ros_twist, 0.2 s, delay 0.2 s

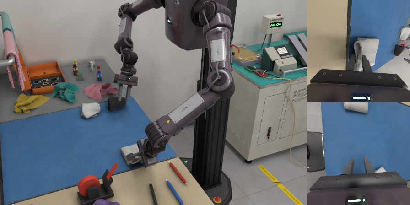R 367 -86 901, 32 34 -88, 94 0 34, 30. L 420 275 811, 0 -64 -77, 0 -77 64, 20. Base. Camera 838 1335 1744, -35 -79 -50, -91 41 -1

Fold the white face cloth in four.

right_twist: {linear: {x: 0.000, y: 0.000, z: 0.000}, angular: {x: 0.00, y: 0.00, z: 0.00}}
right_gripper: {position: 0.030}
left_twist: {linear: {x: -0.002, y: 0.053, z: 0.080}, angular: {x: 0.20, y: -0.17, z: 0.13}}
left_gripper: {position: 0.023}
cmd_vel: {linear: {x: 0.000, y: 0.000}, angular: {z: 0.00}}
